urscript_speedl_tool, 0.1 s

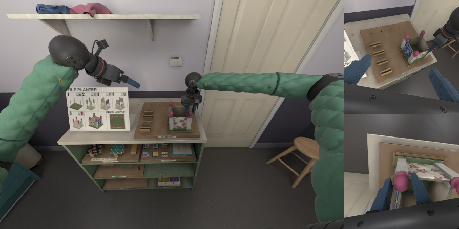R 111 451 602, 0 100 0, -94 0 -35, 36. L -194 210 499, 42 66 62, 84 -2 -54, 110. Base. Camera 621, 0 61 79, 100 0 0

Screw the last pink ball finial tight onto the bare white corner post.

speedl(in_tool([0.000, -0.003, 0.003, -0.01, 0.00, -0.02]), a=5) # right
rq_move(255) # right
speedl(in_tool([0.000, 0.000, 0.000, 0.00, 0.00, 0.00]), a=5) # left
rq_move(0) # left
set_base([0.000, 0.000, 0.00])
